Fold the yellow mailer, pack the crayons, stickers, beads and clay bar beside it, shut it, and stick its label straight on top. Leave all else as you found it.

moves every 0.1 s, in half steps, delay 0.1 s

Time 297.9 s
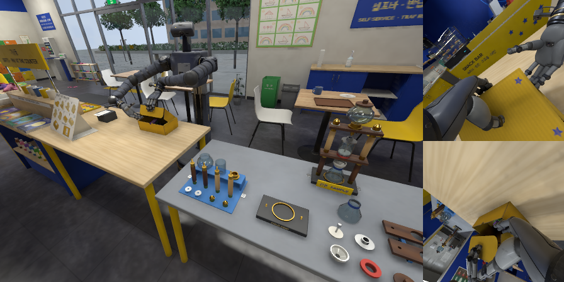C531 R353612560594479472520598494096t515488623i521606624m504606626r487605622l472604602e318576652 L383611563492598482541520589056t515486624i521415625m504414625r488414622l472416610e462556548

R497502500r499498501 L501512501t500508500
R496500501m500509497r499498501 Lt500505500i500502501r500501500
R494498503m500508497r499498501 L503508503t500503500
R476496512 Lm500501500r500501500l500501500
R451496521 Lt500494500i500504500l500505500
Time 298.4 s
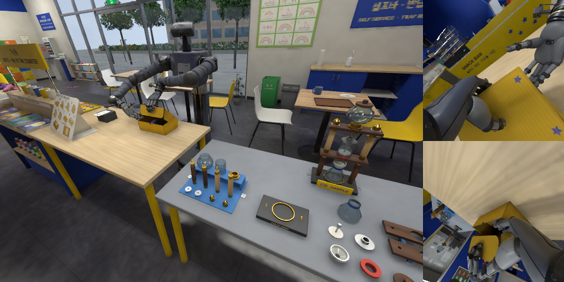C531 R353611560594479472520598494096t515488623i521606624m504610624r487607622l472604602e318576653 L383612563492598483541519589066t515494624i521413626m504413625r487413622l472412609e462556548

R438498528m500503499r500497501 Lt500489500m500502500
R441496528m500496501r500499500
R461496517m500493502r501502499 Lt500491500
Rm500494502
Rm500496501
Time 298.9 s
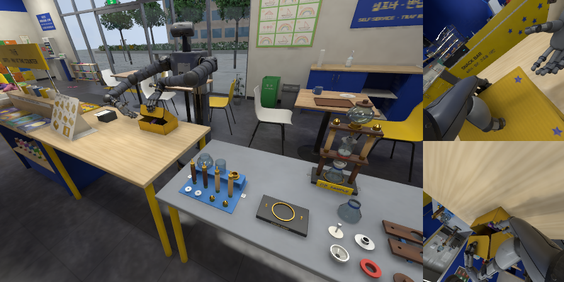C531 R339611566594479471520598494096t515488623i521606624m504609624r487606622l472604602e317574655 L383612564492598483541518589065t515493624i521414626m504413625r487413622l472416609e462556548

Rm500498501
R500500500
L499512496509502495500
L495522489520504489500
L493526487524504488500i500504500e509504497
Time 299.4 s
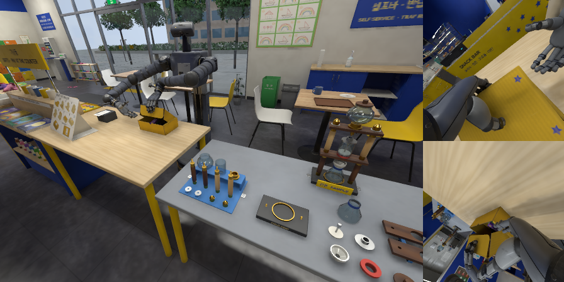C531 R340611566594479472520598494096t515488623i521606624m504606625r488606622l472604602e317574655 L382614563496599491543510590063t515492624i521414626m504413625r487413622l472416609e463557548

L493526487524502488500m500503500l501502501e509506497
L495526489523502489500e507510499
L495526491522502491500r501502500e503508500
L495524491522502491500t499496500m500501500r500501500l501500500
L496524493520500489500t499497500i500502500l500499500
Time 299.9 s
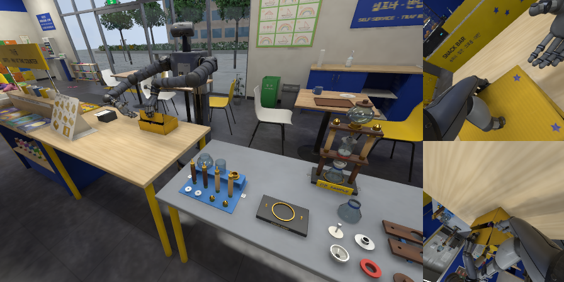C531 R340611566594479472520598494096t515488623i521606624m504606625r488606622l472604602e317575655 L381620560506599512544486589062t516491624i521414626m504414625r487414622l473416609e464558547

L496524493519500491500t499498500
L496522493517502492500t499499500
L499516496511502495500l500499500
Lt499495500i500503500
L501504504t498492500i500504500m500502500
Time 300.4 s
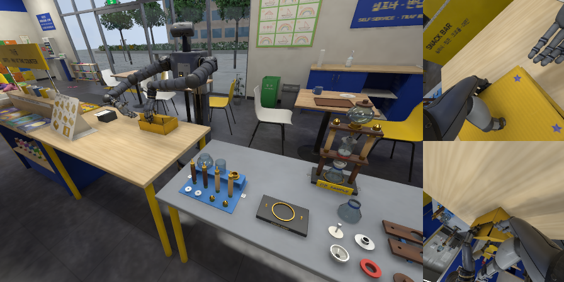C531 R340611566594479472520598494096t515488623i521606624m504606625r488606622l472604602e317574655 L380624558512596524543473586064t516493624i521414625m504413625r487414622l473414609e463561548

hold
hold
hold
Lt499495500
L500504500497500503500t499498500i500502500m500501500
L499504496493500504500t500501500i500499500m500499500r500499500
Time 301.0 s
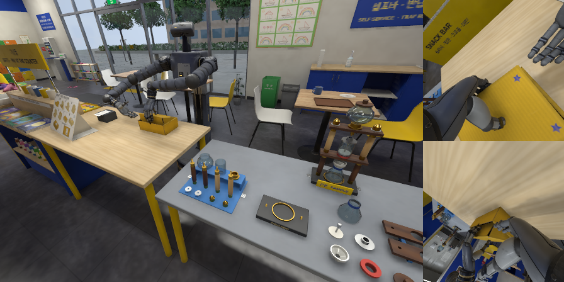C531 R340611566594479472520598494096t515488623i521606624m504606625r488606622l472604602e317575655 L380624558512596524542473587063t515492624i521414625m504413625r487414622l473414609e464561548

L497502494490500504500t500501500i500498500m500498500r500498500l500498500
L496504493490500504500t500501500i500497500m500497500r500497500l500496500
L496504493489500505500t500500501i500497500m500497500r500496500
L496506493487500507500t500505501i500492500m500492500r500492500l500492497
L497508491483500508500i500494500m500494500l500492497
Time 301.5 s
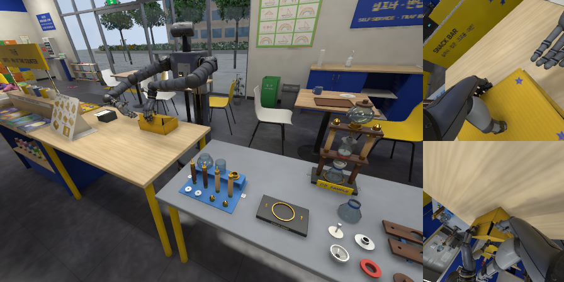C531 R340611566594479472520598494096t515488623i521606624m504606625r488606622l472604602e317575655 L379624556508599515543483589077t515501624i521408625m504409625r487409622l472410609e463561548

L499510493480500511500t500503500i500497500
L500512497477500511500
L500512500478500509500t500499500
L500512500481500509500t499497500r501500500e499504501
L500510500e500500500
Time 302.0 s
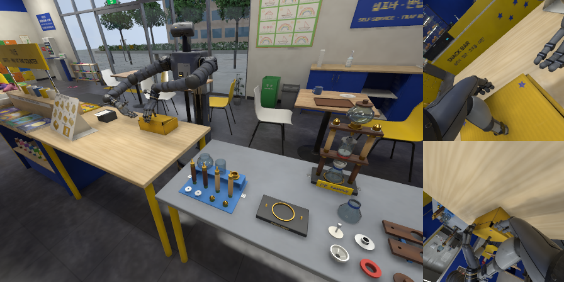C531 R340611566594479472520598494096t515488623i521606624m504606625r488606622l472604602e317575655 L378625554499600497543503590088t515506624i521404625m503403625r487403622l472403606e463562548

L500506500494500503500t500496501
Lt500495501
Lt500494501
Lt500493501
L500508497
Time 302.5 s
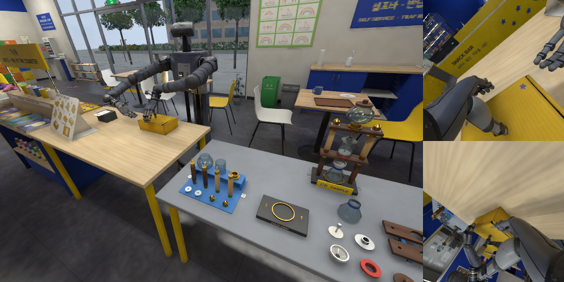C531 R340611566594479472520598494096t515488623i521606624m504606625r488606622l472604602e317575655 L378626554497600494543507590087t515506624i521404625m503403625r488403622l472403606e463562549

L500510497t500493501
L500510497t501493501
L501510499t501493501
L501512499
L501512499t501494501
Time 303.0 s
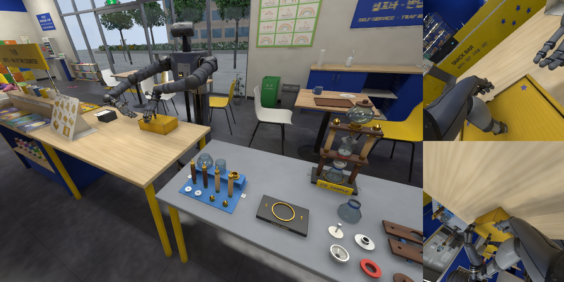C531 R340611566594479472520598494096t515488623i521606624m504606625r488606622l472604602e317574655 L378627554497600494543507590084t515503624i521404625m503403625r488403622l472403606e463563549

hold
hold
R470498526495486513500t500508502i500497501m500497500r500497500l500498501 L501484499t501493500i500503500m500503500r500503500l500503501
R440492553492472527500t500517501i500489501m500488500r500488500l501491505e489466502 L507458499499504501500t501487500i500511500m500512500r500511500l500510503
R430488566489468532500t500515501i500489501r500488500l501490505e486458505 L531448498496518507500t500489500i500511500m500512500r500512500
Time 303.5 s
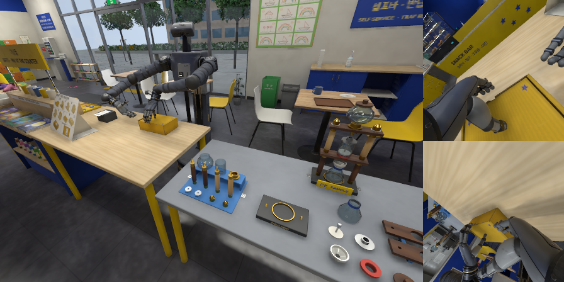C531 R333610572598488482511599492090t515496625i521600626m504601625r488601622l472600605e315571655 L378623554497600495544506589072t516495625i521408626m504408625r488408622l472407608e465560548

R434486567489468532500t500511500i500489500m500488500r500489500l500490504 L561456500495534513500t499489500i500511500m500512500r500512500l500511502
R439486566489468532500t500511500i500489500m500488500r500488500l500490503 L584468498495546518500t499490500i500511500m500512500r500512500l500509501e632474471
R439488563489468532500t500512500i500489500m500488500r500488500l500489501 L595478499494552520500t500499500i500501500m500501500r500505500l500505500e659480482
R437488565491468531500t500511500i500489500m500488500r500488500l500488500 L599484500495554518500t501488498i500507499m501503499r500505500l500505500e675484500
R436488566491468531500t500503500i500489500m500489500r500490500l500496500 L598484502497556520500t500497500i500505500m500504500e676480521
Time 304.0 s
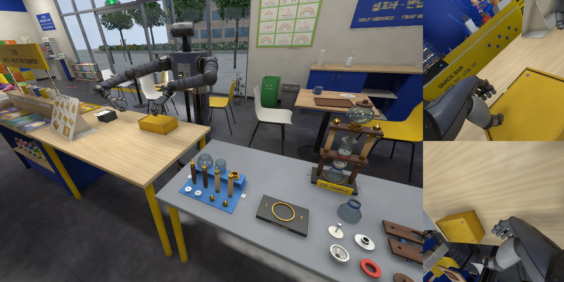C531 R315608592598518512485597482051t515516625i521582626m504581626r488581622l473581609e312562659 L400615553479598494575520563047t515482624i521421625m504421625r488423622l472420609e502554542

R436488566489468532500t500502500i500495500m500495500r500495500l500496500 L596484503497556520500m500505500l500503500e663474539
R439488566489468532500t500502500i500496500m500497500r500497500 L596486506497556520500t500492499i500505500m500503500
R439488566489468532500t500506499i500496499m500498499 L590490514497556520500t500501500i500501500
R439490566491468531500t500502500i500499500m500499500 L584494522495556521500i500499500
R439490566491468531500 L576498528495556521500
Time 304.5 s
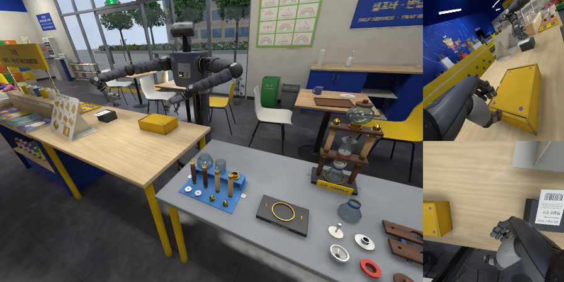C531 R297606611580548536465586464038t515521624i521573625m504574625r488575622l473577609e310555670 L424611557461592506591538515037t515478624i521427625m504426625r488425622l472423609e538544555

R440490565491468531500i500501500 L568500532497554520500
R441490563489470529500 L567502539495552518500e525472521
R444490563489470529500 L568508543495552518500e533512524
R444490566491470531500 L571512546497556517500e529524519
R444490566491470531500 L569510545495556515500e525530518
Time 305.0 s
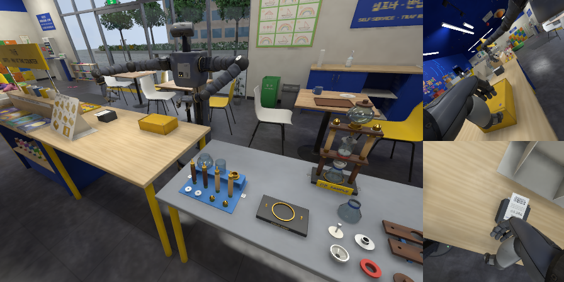C531 R279604630550571550455570445040t515519625i521574625m504575625r488575622l473577609e310550685 L443611570451584524577555468039t515480624i521426625m504426625r488425622l472423609e546539561

R462494544494480520500 L546508528498538510500e515522510
R485498517498492507500 L517504509500514503500e501508501
hold
hold
hold
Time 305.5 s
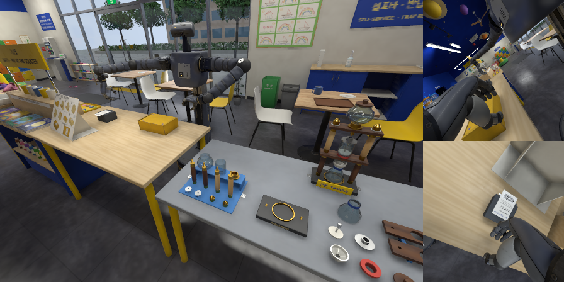C531 R274604636538577552454564438040t515519625i521574625m504575625r488575622l473577609e311549691 L449612574451582531569558455039t515480624i521426625m504426625r488425622l472423609e548542563

hold
R501500501
R501500501
hold
hold
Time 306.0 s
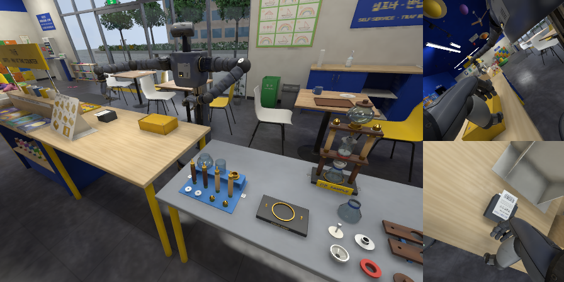C531 R274603636538577552454564439040t515519625i521574625m504575625r488575622l473577609e311549691 L449612574452582531569557456039t515480624i521426625m504426625r488425622l472423609e548542563

hold
Rt500498500i500503501m500497499
Rt499489501i498513502m500484490r500492497l501496500
Rt500478501i496523501m501475474r501476482l504478493
Rt500475499i495524498m502474460r502466458l506464475
Rt500480497i496517496m502487463r502477453l505470460
Rt500490497m501496478r501492467l502487462
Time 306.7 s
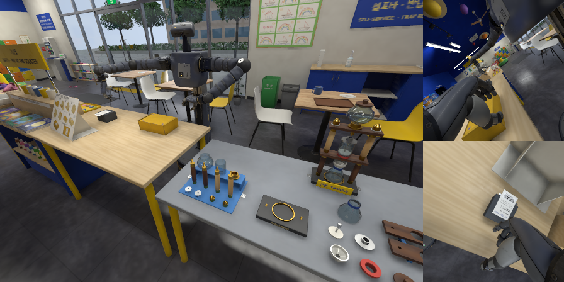C531 R274603636538577552454564439063t515495625i516601626m506545589r489542589l478545592e311549691 L449612574452582531569557456039t515480624i521426625m504426625r488425622l472423609e548542563

Rl500499479
Rm500500497r500501496l500501492
Rl500501497
hold
Rl501500499
B501500500
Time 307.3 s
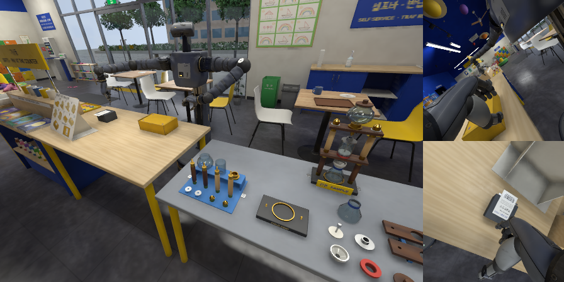C531 R274603636538577552454564439071t515488623i515605624m506544574r490540566l479540560e311549691 L449612574452582531569557456039t515480624i521426625m504426625r488425622l472423609e548542563

B509500499
B522500497
B536500494
B547500493
B555500492
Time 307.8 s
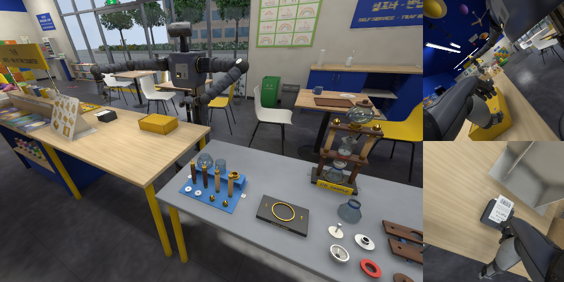C531 R267603626539577551453564439071t515488623i515605624m506544574r490540566l479539560e305549680 L441612561452582531568557454039t515480624i521426625m504426625r488425622l472423609e540542548

L499502499 B558499491
B557499490
B552500493
B543500496
B531500495
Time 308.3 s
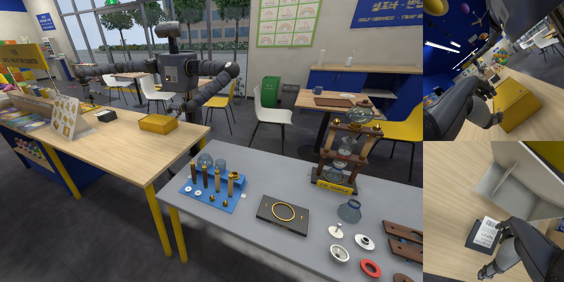C531 R252604604541576550452565441071t515488623i515605624m506544574r490540566l479539560e292549658 L424613535453582533567557453039t515480624i521426625m504426625r488425622l472423609e523542520

B517500497
hold
hold
hold
hold
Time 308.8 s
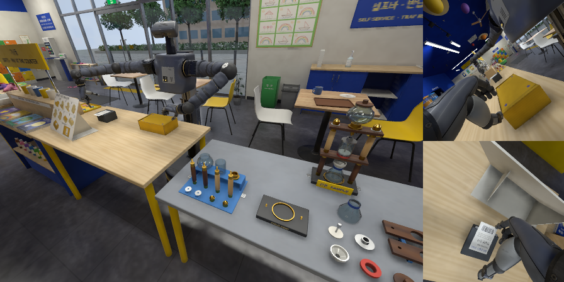C531 R251603602541577550451564441071t515488623i515605624m506544574r490540566l479539560e290549655 L422612532453582533566557452039t515480624i521426625m504426625r488425622l472423609e520542516

hold
hold
hold
hold
hold
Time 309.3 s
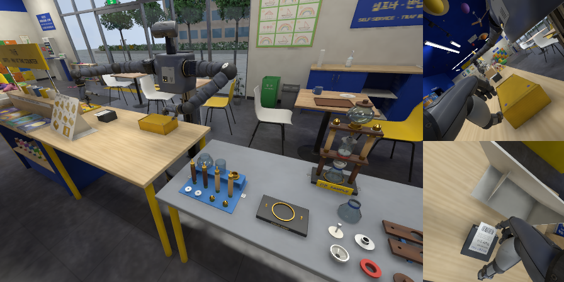C531 R251603602541577550451564441071t515488623i515605624m506544574r490540566l479539560e290549655 L422612532453582533566557452039t515480624i521426625m504426625r488425622l472423609e521542516

hold
hold
hold
hold
hold
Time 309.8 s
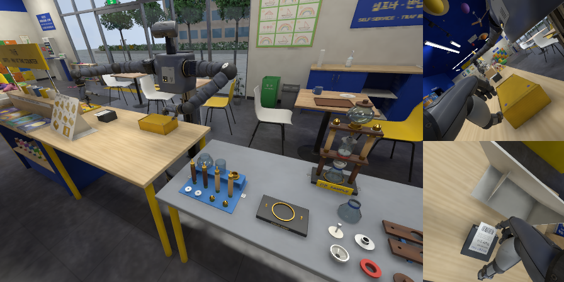C531 R251603602541577550451564441071t515488623i515605624m506544574r490540566l479539560e290549655 L422613531453582533566557452039t515480624i521426625m504426625r488425622l472423609e521542516

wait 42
R499502499t500502501i500499500
R493516493t500515502i500491502
R486530488t500517501i500488501
R482538487t500513500i500491499
R483538485t500510500i500495499
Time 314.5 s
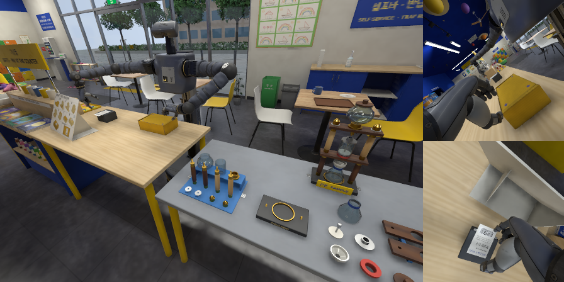C531 R248609600541576550452565441048t515505624i515591626m506544574r490540566l479539560e289551651 L422613531453582533566557452039t515480624i521426625m504426625r488425622l472423609e521542516

R485536487500502500500t500514500i500491499
R490534490t500514500i500488500
R493532493500500500500t500511500i500489500
R495532494t500508500i500488500
R496532496501500499500t500500499i500496500l500500499
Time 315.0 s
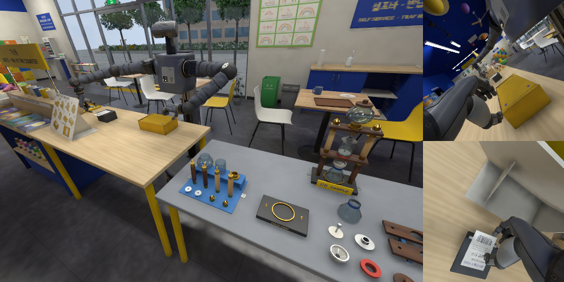C531 R245619597542576550452565441023t515522625i515576626m506544574r490540566l479539560e288555645 L422613531453582533566557452039t515480624i521426625m504426625r488425622l472423609e521542516

R497530497t501512497i501486497m500500498r500500498l500500498
R499528499t501500500i500497500m500499500r500500499l500499500
R500524497t501511498i501487498m500500499r500500498l500500499
R500522500501500499500t499497501i499502501m500500501r500500501l500500501
R500524500t500507499i501493499m500500499r500500499l500500499
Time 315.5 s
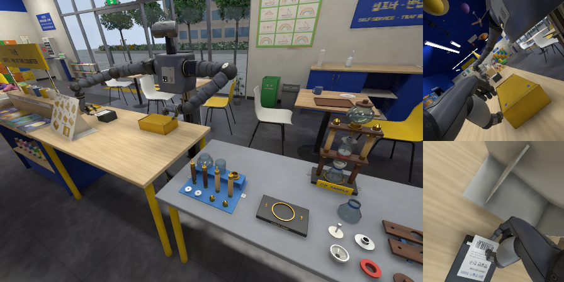C531 R245626596543575551452566442009t516530623i516564624m506543573r490540565l479539559e288557642 L422612531453582533566557452039t515480624i521426625m504426625r488425622l472423609e521542516

R499524499t499495501i499506501m500500501r500500501l500500501
R500522500
R501512501t500494501
R500504500501500501500
R500500500
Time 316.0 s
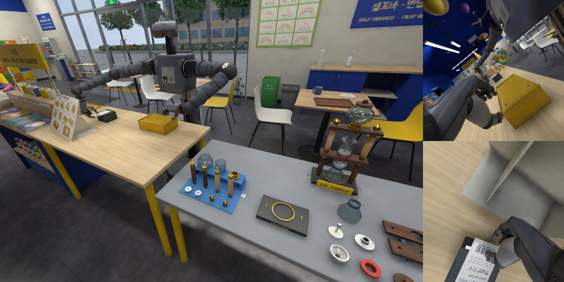C531 R245631596543574551452567443017t515525624i515569625m506543574r490540566l478539560e289559641 L422612531453582533566557452039t515480624i521426625m504426625r488425622l472423609e521542516

hold
R501500501501500499500t500504500i500497500
R504502507506500495500t500505500i500496500
R508504512510500490500t500505500i500496500
R507504507t500504500i500495500
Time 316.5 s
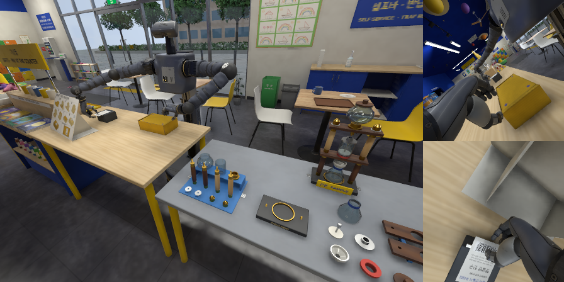C531 R246631598545571554455571446011t515529624i515566625m506543574r490540566l478539560e289560639 L422613531453582533566557452039t515480624i521426625m504426625r488425622l472423609e521542516

R504500502503500497500t500503500i500495500
R501500501t500503499i500496499l501500499
Rt500501500i500498500l501500500
R500500500t500502499i500497499l500500499
Rt500505499i501494499m500500497r500500497l500500498
Rt499500500i500499500m500500501r500500501l500499500
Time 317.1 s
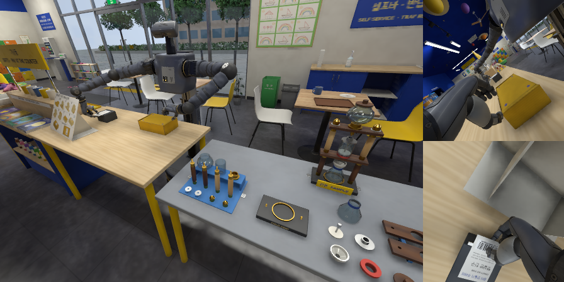C531 R246631598546569555456572447004t515533623i516560625m506543574r490540566l479539559e289560638 L422613531453582533566557452039t515480624i521426625m504426625r488425622l472423609e521542516

R499500499t500503499i500497499m500500499r500500499l500500499
Rt500497501i500504501m500500502r500500502l500500501
Ri499504501r500500501
hold
hold
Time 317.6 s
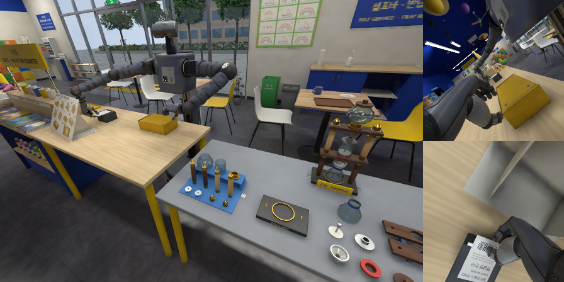C531 R246631598546569555456572447005t515532624i515561625m506543575r490540566l478539559e289560637 L422613531453582533566557452039t515480624i521426625m504426625r488425622l472423609e521542516

Rt500504500i501496500
hold
R500498500t500504500i501495500
Rt500504500i500495500
Ri500495500
Rt500499500i501494499
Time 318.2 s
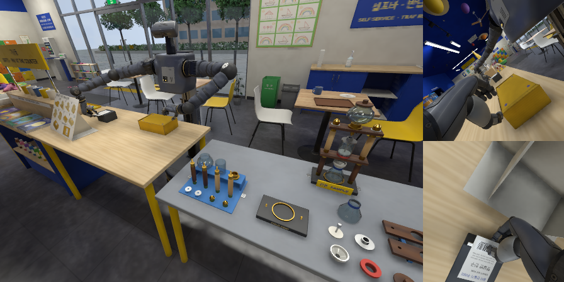C531 R246631598546569555456572447000t515537624i516556626m506543575r490540566l478539559e289560637 L422613531453582533566557452039t515480624i521426625m504426625r488425622l472423609e521542516

Rt500503499i501495498m500500499r500500499
Rt500508497i501493497m500500497r500500497l501500498
Rt501509497i501496498
Ri501496499m500500497r500500497l501500497
Rt501507498m500500497r500500497
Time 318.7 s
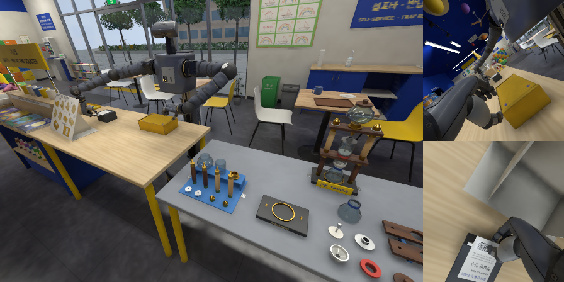C531 R246631598546569555456572447000t515538624i517553625m506543572r490540563l479539557e289560637 L422613531453582533566557452039t515480624i521426625m504426625r488425622l472423609e520542516

Ri501495498m500500497r500500497l500500498
Rm500500497r500500497l500500498
Ri500495498m500500497l500501498
R501496501i500496499m500500497r500501498l500501498
R501488501
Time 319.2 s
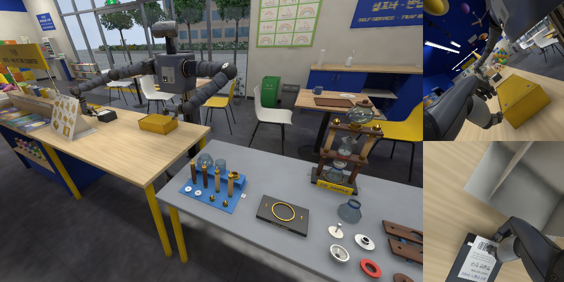C531 R246631598546569555456572447000t515538624i517553625m506544567r490540559l479540554e289560638 L422613531453582533566557452039t515480624i521426625m504426625r488425622l472423609e520542516

R501482501m500501498l500501499
R503480503r499501499l500501499
R503478503
R503476500r500501499
R504476504
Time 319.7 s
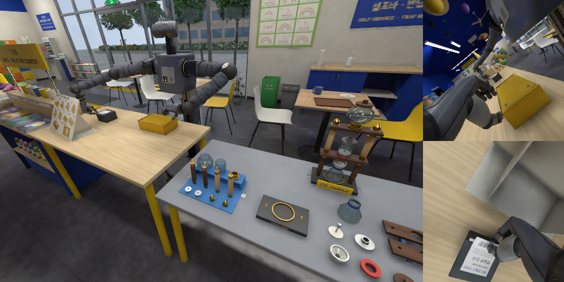C531 R247626599546569555456572447000t515540623i517552625m506545565r490542558l478541552e288558641 L422612532453582533566557452039t515480624i521426625m504426625r488425622l472423609e520542516

R505472506
R507470510
R511470512
R511470514
R512468516
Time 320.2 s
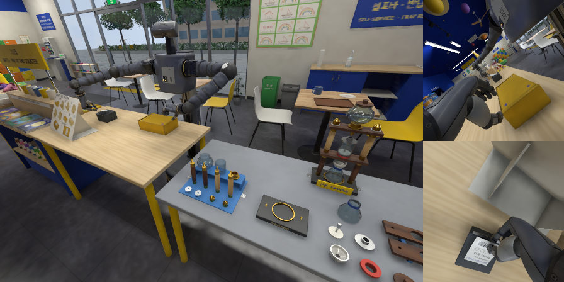C531 R249618601546569555456572447000t515540623i517552625m506545565r490542557l478541552e289555647 L422613531453582533566557452039t515480624i521426625m504426625r488425622l472423609e521542516

R512462516
R511456514e501478521
R510452510
R510448510
R507460507
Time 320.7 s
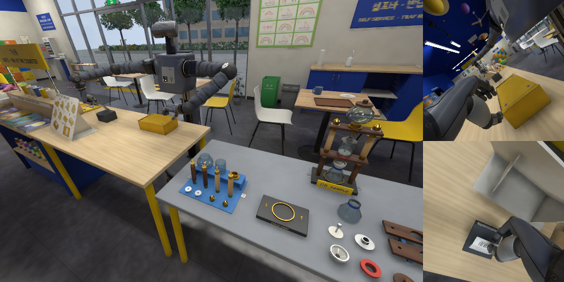C531 R252606605546570555456572447000t515540623i517552625m506545565r490542557l478541552e290550653 L422613531453582533566557452039t515480624i521426625m504426625r488425622l472423609e520542516

R503482503
hold
hold
R541500486501498499500 L487502545e506514503
R584500470503498497500 L473504588e506532503
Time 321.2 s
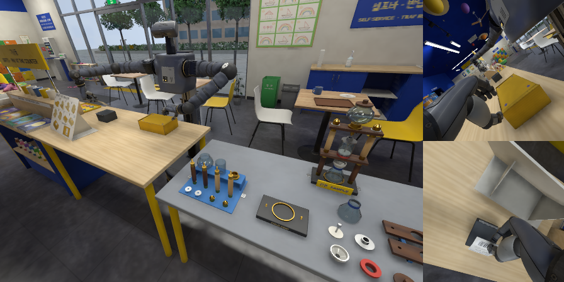C531 R253603605546569555456572447000t515540623i517552625m506545565r490542557l478541552e290549655 L421613532453582533567557452039t515480624i521426625m504426625r488425622l472423609e521543516

R599498465504498499500e504504510 L470504605e500540500
R597498466504498499500e503496509 L470504605e492540494
R597500463503498497500 L469504604e479536484
R597500463503500497500 L470504597
R596500465504500496500 L483502560
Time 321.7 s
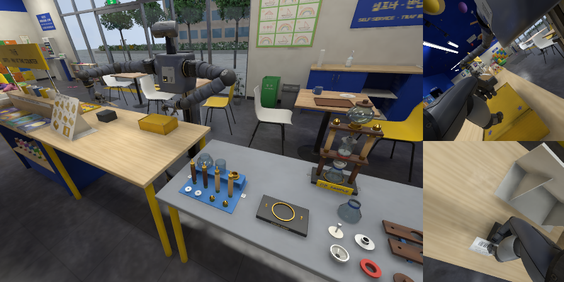C531 R280602595545567559458574448000t515540623i517552625m506545565r490542557l478541552e290549656 L413614561454582533567557452039t515480624i521426625m504426625r488425622l472423609e516553512

R596498465
R597498463503498497500
R599498465504498496500
R596498465t502505499
R594500463503500497500e493504449 L499500501
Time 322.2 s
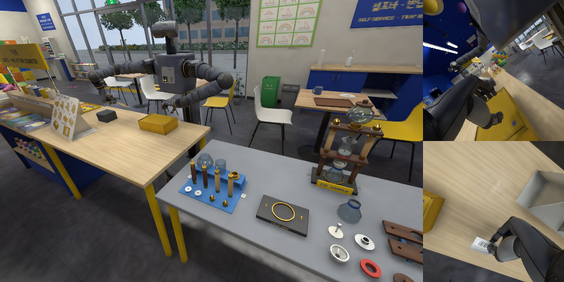C531 R307602586546563562461577450000t515540623i517552625m506545565r490542557l478541552e289552647 L412615566453582533567557452039t515480624i521426625m504426625r488425622l472423609e515554512

R596500465504498496500
R596498465
R599498465503500497500
R597498463503498497500
R596500465503498497500
